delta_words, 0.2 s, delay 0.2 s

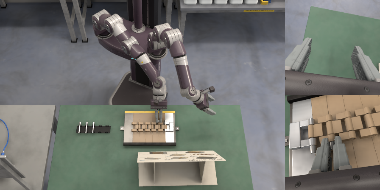R 63 1740 868, -1 70 -71, -100 0 1, 11. L 355 1613 886, 67 74 -1, -1 1 -100, 77. Base. Camera 1775, -2 86 51, 100 2 0

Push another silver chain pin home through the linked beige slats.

R near 3 tipaway 0 open 16 L down 1 near 1 tipaway 0 B500500500
